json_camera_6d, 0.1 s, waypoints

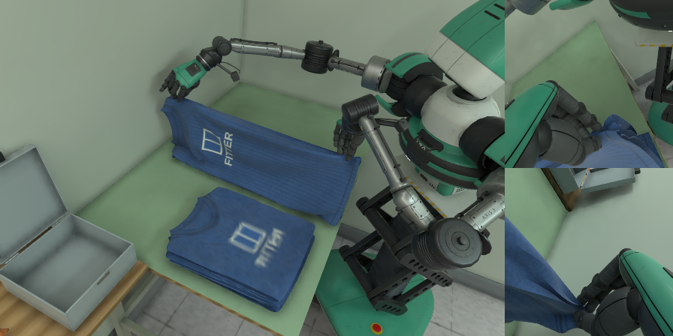R -245 -230 1142, -53 50 68, -53 43 -73, 2, tips 15 28 123, 21 46 124, 4 44 124, -12 47 121, -28 88 109. L 273 -39 973, -8 77 63, -31 58 -75, 1, tips 15 -35 125, 23 -53 126, 2 -51 126, -12 -47 121, -27 -61 109. Base. Camera 792, 8 -77 -63
{"right": {"position": [-0.245, -0.230, 1.142], "rotation": [0.659, 0.751, -0.042, -0.533, 0.428, -0.730], "gripper": 0.002, "thumb": [0.015, 0.028, 0.123], "index": [0.021, 0.046, 0.124], "middle": [0.004, 0.044, 0.124], "ring": [-0.012, 0.047, 0.121], "little": [-0.028, 0.088, 0.109]}, "left": {"position": [0.273, -0.039, 0.973], "rotation": [0.946, 0.257, -0.197, -0.314, 0.584, -0.748], "gripper": 0.001, "thumb": [0.015, -0.035, 0.125], "index": [0.023, -0.053, 0.126], "middle": [0.002, -0.051, 0.126], "ring": [-0.012, -0.047, 0.121], "little": [-0.027, -0.061, 0.109]}, "base": [0.000, 0.000, 0.000]}

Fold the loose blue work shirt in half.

{"right": {"position": [-0.237, -0.228, 1.169], "rotation": [0.645, 0.763, -0.050, -0.545, 0.413, -0.730], "gripper": 0.000, "thumb": [0.016, 0.036, 0.121], "index": [0.020, 0.040, 0.121], "middle": [0.005, 0.043, 0.123], "ring": [-0.012, 0.047, 0.122], "little": [-0.027, 0.089, 0.110]}, "left": {"position": [0.280, -0.036, 0.999], "rotation": [0.949, 0.245, -0.197, -0.307, 0.584, -0.752], "gripper": 0.000, "thumb": [0.018, -0.065, 0.111], "index": [0.020, -0.035, 0.118], "middle": [0.004, -0.042, 0.121], "ring": [-0.013, -0.048, 0.122], "little": [-0.027, -0.060, 0.108]}, "base": [0.000, 0.000, 0.001]}
